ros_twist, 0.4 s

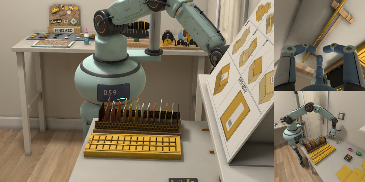R 539 324 53, 0 0 -100, -10 -99 0, 22, tips 0 -19 132, 17 10 132, -16 10 133. Base. Camera 1928 -191 689, -93 15 -33, 15 99 1

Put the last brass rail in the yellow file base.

twist: {linear: {x: -0.003, y: 0.018, z: -0.039}, angular: {x: -0.01, y: 0.00, z: -0.08}}
gripper: {position: 0.023}
thumb: {thumb_x: 0.000, thumb_y: 0.000, thumb_z: 0.000}
index: {index_x: 0.000, index_y: 0.000, index_z: 0.000}
middle: {middle_x: 0.000, middle_y: 0.000, middle_z: 0.000}
cmd_vel: {linear: {x: 0.000, y: 0.000}, angular: {z: 0.000}}
